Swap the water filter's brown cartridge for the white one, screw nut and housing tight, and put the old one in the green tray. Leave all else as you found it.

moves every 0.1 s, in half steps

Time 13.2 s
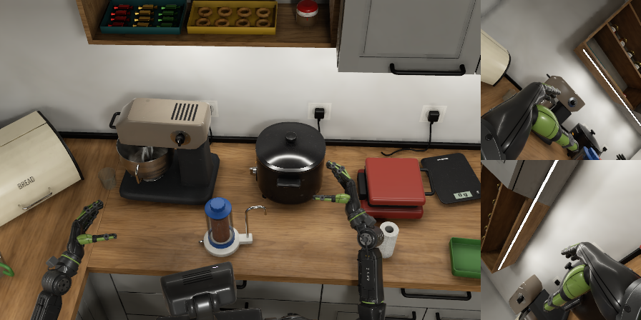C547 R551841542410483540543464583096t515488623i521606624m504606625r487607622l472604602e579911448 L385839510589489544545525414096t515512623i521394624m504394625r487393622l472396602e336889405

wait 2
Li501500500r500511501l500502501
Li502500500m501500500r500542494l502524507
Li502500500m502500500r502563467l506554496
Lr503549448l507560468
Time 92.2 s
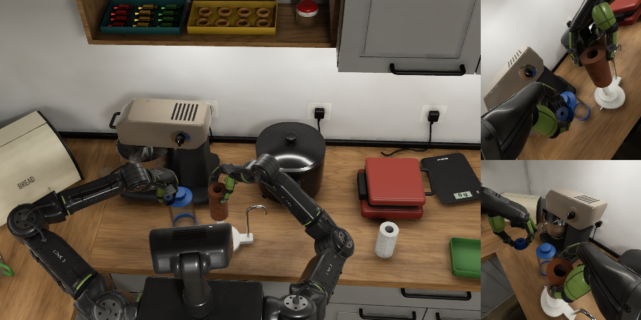C547 R469837533454586479459500591050t515514624i524579625m506580625r490541557l478541551e552839481 L431840531501600500455501411026t515474624i524435626m506432626r490457556l478458551e353791471

R563436488500520500500
R590462485500530500500 Lt501487497
R602478482500532500500t502529494i498487498r499502499 Lt501485496i499506498
R606490482500530500500 Lt500483496i499507498
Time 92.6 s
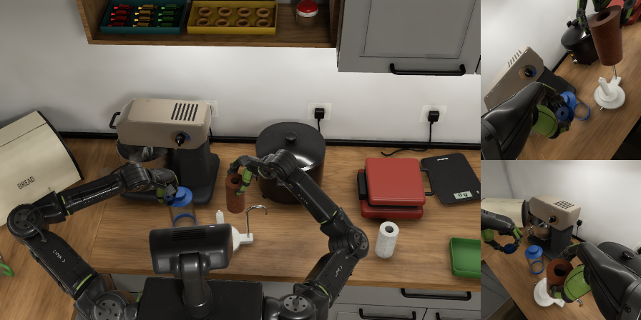C547 R486827530451586488477500597050t515514624i524579625m506580625r490542556l478542551e563834476 L431839531501600500455501411024t516474624i524435626m507435624r490457556l478458551e353791471

R606492482500530500500 Li499508498
R604492482500530500500 Lt501482495
R602492484500532500500t503530493m500483496e554500445
R602492484498532500500 Lt501484496i499507498m499508498
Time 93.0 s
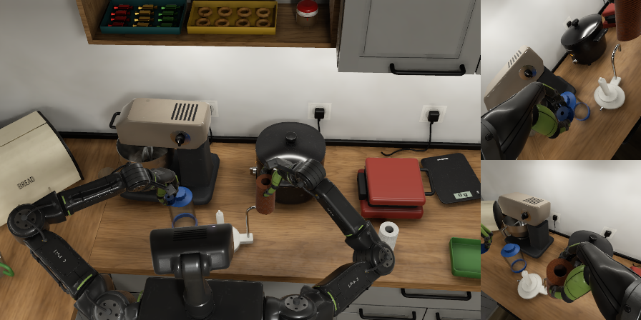C547 R508826527449586501500499600050t515514624i523579625m506580625r489543556l478542551e577834463 L431839531501600500455501411024t515474624i524435626m507434624r490457556l478458551e353791471

R602492482498530500500
R602492482500530500500 Lt501486497i499506498m500507498
R602492482500532500500t502531493i499486498 Lt501487497
R600490482500532498500 Lt500488497m500506498
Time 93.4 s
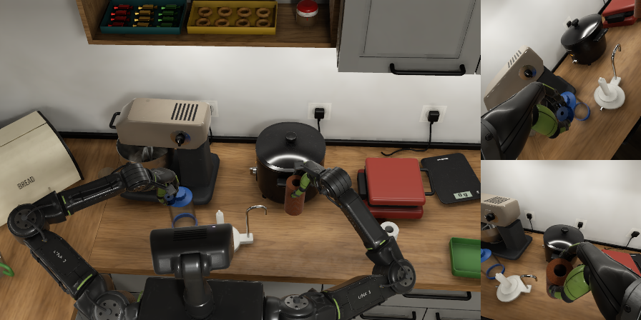C547 R531825524450586512524500597050t516514624i524579625m506580625r489543556l478542551e588832449 L432839531500600500455501411024t515474624i524435625m506434625r490457556l478458551e353791471

R600490484500530498500 Li499505499
R600492484500530500500
R600492484500532500500 Lt501488497
R600494482500532500500
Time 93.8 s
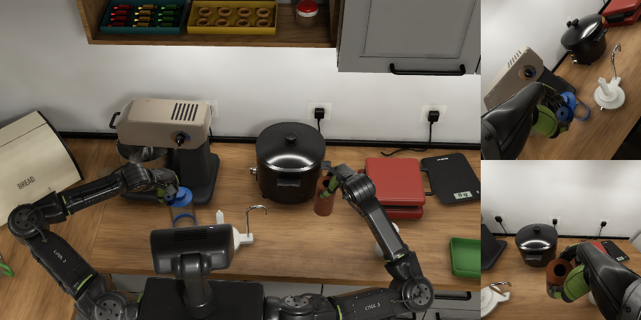C547 R553824522455586523545500589050t516514624i524579625m506580625r489543556l478542551e595828434 L432839531500600500455501411024t515474624i524435626m506434625r490457556l478458551e353791471

R600500482500532500500 Lt501489497m500505498
R600506484500532498500
R598510483500532498500
R596516483500532500500 Lt501487497i499506498m500506498
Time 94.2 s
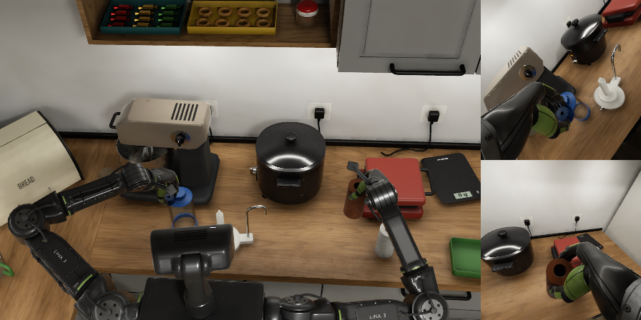C547 R575825519462586533565500576050t516514624i524579625m506580625r489543556l478542551e598821419 L432839531500600500455501411024t515474624i524435626m506434625r490457556l478458551e353791471

R594524483500532500500 Lt501486497i499507498m500507498
R592530485500532500500 Lt501485497
R592534485500532500500 Lt501485496
R592536485500532498500
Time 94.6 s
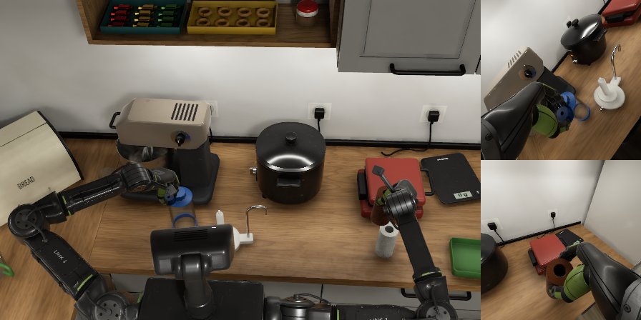C547 R596832516470586541581500558050t516514624i524579625m506580625r489543556l478542551e598809407 L432839531500600501455501411024t515474624i524435625m506434625r490457556l478458551e353791471

R590536485500532498500t501530493 Lt501487497i499506498
R590536485500532500500 Lt500488497m500506498
R590536485500532500500 Lt500489497
R590536485500534500500
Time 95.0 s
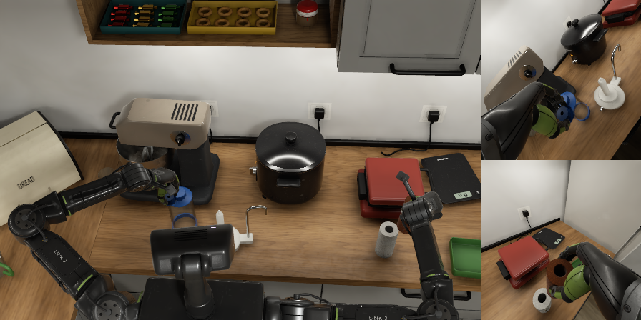C547 R617841513480586547593500538050t515514624i524579625m506580625r489543556l478542551e598805404 L432839531500600500455501411024t514474624i524435625m507434625r490457556l478458551e353791471

R590536485500534498500 Lt501488497
R590538485500532498500 Lt501486497m500507498
R590536485500532500500 Lt502484496i499507498m500507497
R590536487500532500500
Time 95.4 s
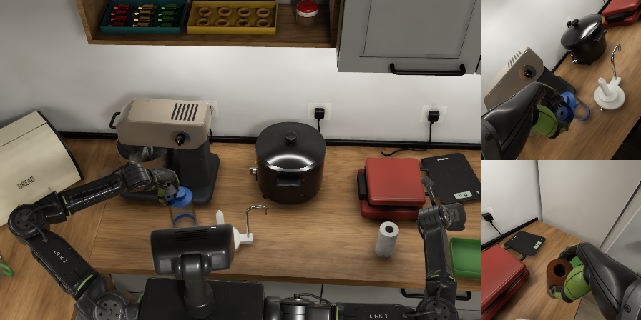C547 R637849510492586550599501515050t515514624i524579625m506580625r489543556l478542551e598809407 L432839531500600500455501411024t514474624i524435625m507434625r490457556l478458551e353791471

R590536487500532498500 Lt502485496
R590536487500532498500
R590534487500532498500
R569526489500526500500
